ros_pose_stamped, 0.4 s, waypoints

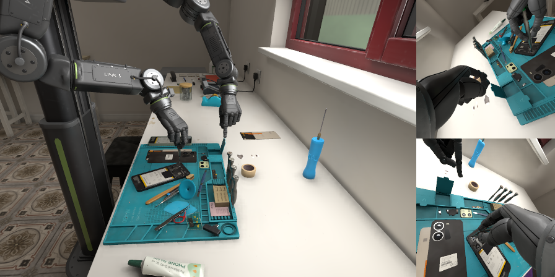R 278 -161 833, -1 6 -100, 76 -65 -4, 3, tips 12 32 104, 20 47 106, 5 48 105, -8 34 52, -18 34 47. L 434 -71 843, -6 0 -100, -13 99 1, 0, tips 28 -65 79, 24 -89 104, 5 -33 54, -8 -32 49, -18 -31 46. Base. Camera 324 -808 1180, 6 89 -45, 100 -6 2
right_pose: {position: {x: 0.2783, y: -0.1613, z: 0.8328}, orientation: {x: -0.909, y: -0.415, z: -0.010, w: 0.028}}
right_gripper: {position: 0.0030}
right_thumb: {thumb_x: 0.0124, thumb_y: 0.0315, thumb_z: 0.1039}
right_index: {index_x: 0.0201, index_y: 0.0466, index_z: 0.1056}
right_middle: {middle_x: 0.0055, middle_y: 0.0476, middle_z: 0.1052}
right_ring: {ring_x: -0.0079, ring_y: 0.0345, ring_z: 0.0517}
right_little: {little_x: -0.0182, little_y: 0.0335, little_z: 0.0467}
left_pose: {position: {x: 0.4340, y: -0.0705, z: 0.8426}, orientation: {x: 0.063, y: -0.998, z: -0.003, w: 0.028}}
left_gripper: {position: 0.0000}
left_thumb: {thumb_x: 0.0277, thumb_y: -0.0652, thumb_z: 0.0791}
left_index: {index_x: 0.0236, index_y: -0.0891, index_z: 0.1042}
left_middle: {middle_x: 0.0046, middle_y: -0.0334, middle_z: 0.0537}
left_ring: {ring_x: -0.0079, ring_y: -0.0317, ring_z: 0.0494}
left_little: {little_x: -0.0182, little_y: -0.0313, little_z: 0.0462}
base: {forward: 0.0000, left: 0.0000, turn_left: 0.000}

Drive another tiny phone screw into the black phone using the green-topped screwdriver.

right_pose: {position: {x: 0.2780, y: -0.1608, z: 0.8332}, orientation: {x: -0.909, y: -0.415, z: -0.010, w: 0.029}}
right_gripper: {position: 0.0000}
right_thumb: {thumb_x: 0.0130, thumb_y: 0.0356, thumb_z: 0.1027}
right_index: {index_x: 0.0202, index_y: 0.0448, index_z: 0.1055}
right_middle: {middle_x: 0.0054, middle_y: 0.0464, middle_z: 0.1049}
right_ring: {ring_x: -0.0080, ring_y: 0.0345, ring_z: 0.0516}
right_little: {little_x: -0.0180, little_y: 0.0336, little_z: 0.0467}
left_pose: {position: {x: 0.4339, y: -0.0705, z: 0.8426}, orientation: {x: 0.063, y: -0.998, z: -0.003, w: 0.028}}
left_thumb: {thumb_x: 0.0277, thumb_y: -0.0653, thumb_z: 0.0789}
left_index: {index_x: 0.0240, index_y: -0.0923, index_z: 0.1023}
left_middle: {middle_x: 0.0046, middle_y: -0.0334, middle_z: 0.0536}
left_ring: {ring_x: -0.0079, ring_y: -0.0318, ring_z: 0.0493}
left_little: {little_x: -0.0181, little_y: -0.0313, little_z: 0.0461}
base: {forward: 0.0000, left: -0.0001, turn_left: 0.000}
